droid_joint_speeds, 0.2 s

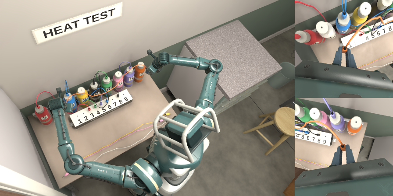R joints 112 65 -105 110 90 -76 34, 488 -294 271, 33 7 -94, 19 -98 -1, 13. L joints 96 39 -89 65 99 -79 -23, 623 244 258, 21 -23 -95, -76 -65 -1, 13. Torso joints 403. Base. Camera 47 435 1545, 21 -41 -89, -71 -69 15

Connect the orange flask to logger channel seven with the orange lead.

[0.03, 0.10, 0.02, 0.10, -0.64, 0.36, 0.67, 1.00, -0.06, -0.07, 0.01, 0.56, -0.25, 0.85, 1.08, 1.00, -0.009, 0.000, 0.000, 0.00]
